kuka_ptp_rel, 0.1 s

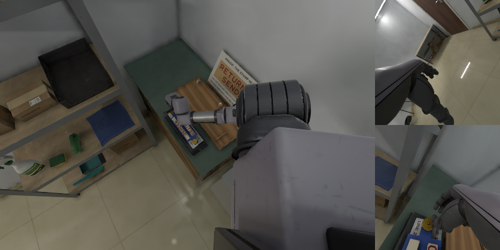R joints -20 28 82 -16 -46 80, 327 -555 881, 4 -5 -100, 55 -83 6, 15, tips 18 39 121, 22 70 126, 5 69 125, -11 40 66, -27 37 59. L joints -34 5 123 146 57 -149, 280 274 932, -1 33 -94, -92 -37 -12, 96, tips 15 12 123, 26 -105 124, 5 -106 125, -16 -106 122, -40 -102 103. Torso joints 662. Base. Head -83 66. Camera 168 -61 1752, 5 -41 -91, -99 -12 0

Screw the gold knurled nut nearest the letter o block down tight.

R: PTP_REL {A1 -0.87, A2 2.09, A3 -0.15, A4 5.41, A5 5.21, A6 -8.93}
R: GRIP(62.0)
L: PTP_REL {A1 0.23, A2 -0.83, A3 -0.19, A4 -0.30, A5 -0.30, A6 -0.42}
SET_base({forward -0.5, left 0.9, turn_left 0.02})
